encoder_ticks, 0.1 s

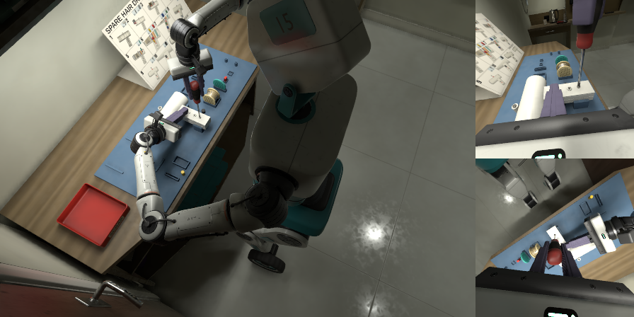R joints 111 26 -92 100 -70 94 -60, 418 -78 223, 0 0 -100, 71 70 0, 29. L joints 64 30 -79 83 -54 45 -70, 484 -74 84, -6 -89 -44, -100 7 0, 0. Torso joints 328. Base. Camera 21 482 1091, 17 -40 -90, -92 -39 0
3313,2347,998,3188,1249,3112,1360,29,2778,2390,1145,2993,1432,2563,1253,0,328,0,0,2048

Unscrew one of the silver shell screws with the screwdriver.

3284,2352,1029,3189,1228,3133,1026,0,2779,2390,1142,2990,1430,2564,1255,0,328,0,0,2048
